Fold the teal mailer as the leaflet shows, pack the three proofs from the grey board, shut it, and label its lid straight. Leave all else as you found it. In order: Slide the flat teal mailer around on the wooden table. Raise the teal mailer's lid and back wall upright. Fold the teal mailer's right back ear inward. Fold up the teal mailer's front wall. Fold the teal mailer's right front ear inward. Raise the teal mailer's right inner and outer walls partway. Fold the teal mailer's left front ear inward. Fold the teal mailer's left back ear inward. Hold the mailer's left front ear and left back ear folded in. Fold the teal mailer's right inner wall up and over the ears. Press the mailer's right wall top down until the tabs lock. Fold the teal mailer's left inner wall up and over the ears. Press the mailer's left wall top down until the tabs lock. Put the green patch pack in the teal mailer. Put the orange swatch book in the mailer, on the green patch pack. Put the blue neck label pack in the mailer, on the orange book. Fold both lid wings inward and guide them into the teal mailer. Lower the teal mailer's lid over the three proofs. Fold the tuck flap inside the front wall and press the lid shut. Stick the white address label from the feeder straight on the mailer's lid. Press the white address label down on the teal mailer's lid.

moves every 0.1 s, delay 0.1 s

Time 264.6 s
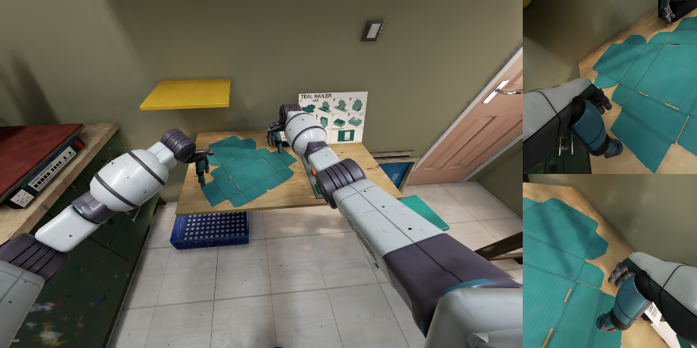C547 R519657451507598484458517589079t521508653i530608655m506608654e556595327 L431651386502599483514483403075t521490653i530395655m506394654e368605275 E496547

L496509502
hold
hold
hold
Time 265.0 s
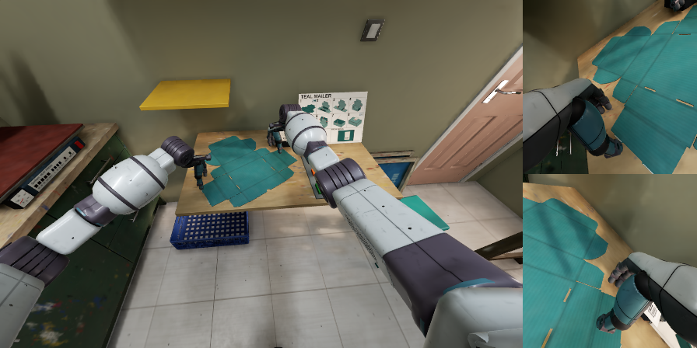C547 R519657451507598484458517589080t521508653i530608655m506608654e555594327 L427657388503598483515483403075t521490653i530395655m506394654e367605274 E496547

R500500501
R500505501 L500505500
R499515500 L498515498
R499520499 L498521497
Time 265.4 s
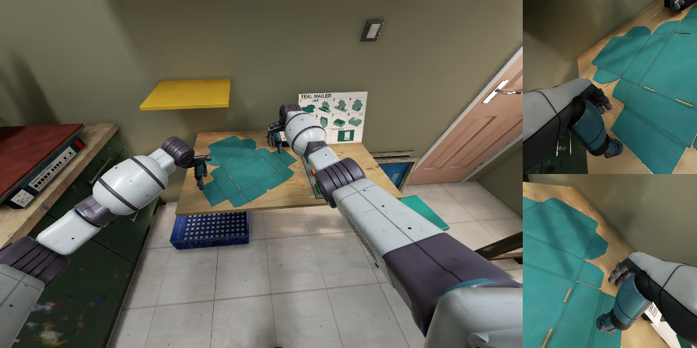C547 R519658451507598484458517589080t521508653i530608655m506608654e555594328 L427658387503599483515483403075t521490653i530395655m506394654e368606273 E496547

R500519498 L499519497
R501513498 L502512496
R504510494 L505508493
R508511488 L507509489
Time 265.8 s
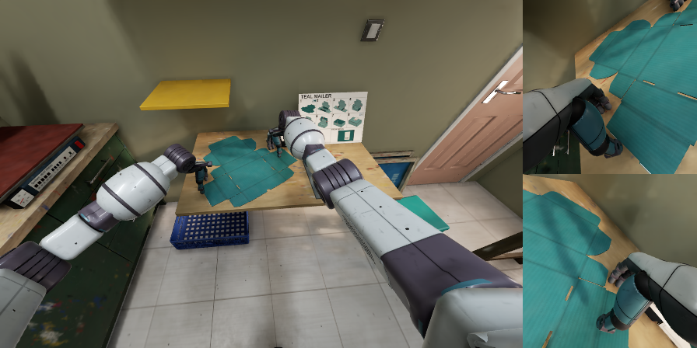C547 R519664451507599485458516589079t521508653i530607655m506608654e554595327 L427665387503599484515484403075t521490653i529395654m506394654e368608272 E496547

R510510484 L507509488498501500500
R511510480497501499500 L505509487497502500500
R511510476i500493501 L503509487i502507501
R511509473496502498500i500491501 L500508488496502500500i502509501
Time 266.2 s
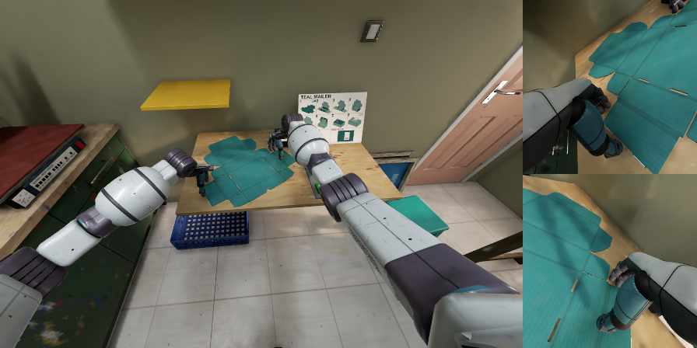C547 R521665446505599487459514590083t521508653i530614654m506609654e561605322 L429665383503599486515486402078t521490653i529388654m506394654e367609269 E496547

R511509472496502498500i500490501 L499508490496503500500i502511501
R511509472496502498500i500490501m500498500 L499508493495503500500i501513501
R511509472496503498500i500490500 L498508495495503500500i500513501
R511509472495503498500i500490500 L498508496495504500500i500513500
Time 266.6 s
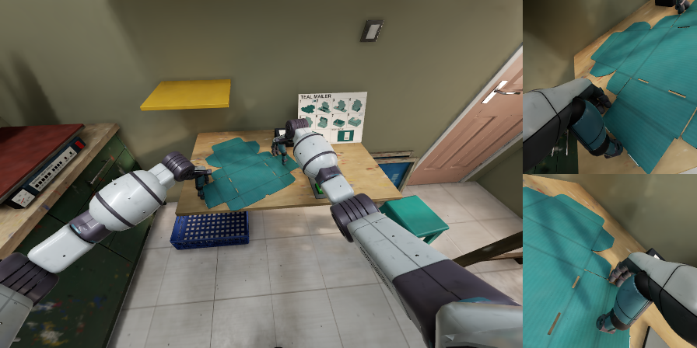C547 R525665435505599488461513591082t521508653i530611655m506609654e570617312 L429665380502599487512487402078t521490653i531389654m506394654e365609266 E496547

R511509472495503498500 L497509496496504501500i499512500
R510508473 L497509497496503501500i499511500
R510508472496502498500m500499501 L497508496496503501500
R510508472496503498500 L497508496496503500500
